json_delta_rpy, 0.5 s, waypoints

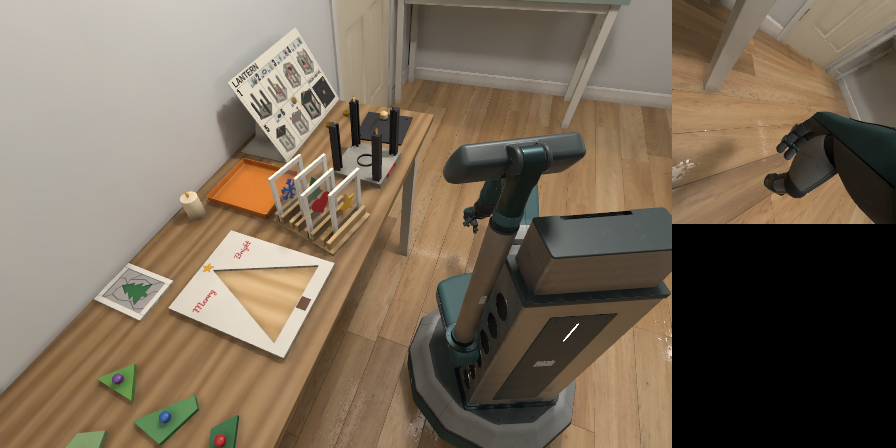R 546 -65 312, -11 -21 -97, 97 17 -15, 34, tips 15 22 124, 21 71 125, 4 71 125. Base. Camera -506 448 1567, 67 5 -74, -3 -100 -9

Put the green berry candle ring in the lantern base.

{"arm": {"position": {"x": 0.2, "y": -0.2, "z": -120.3}, "rotation": {"roll": -0.1, "pitch": 0.0, "yaw": 0.0}, "thumb": {"thumb_x": 0.3, "thumb_y": 0.8, "thumb_z": -0.2}, "index": {"index_x": -0.2, "index_y": 0.0, "index_z": -0.1}, "middle": {"middle_x": 0.3, "middle_y": -0.4, "middle_z": 0.0}}, "base": {"forward": -0.1, "left": 0.0, "turn_left": 0.0}}
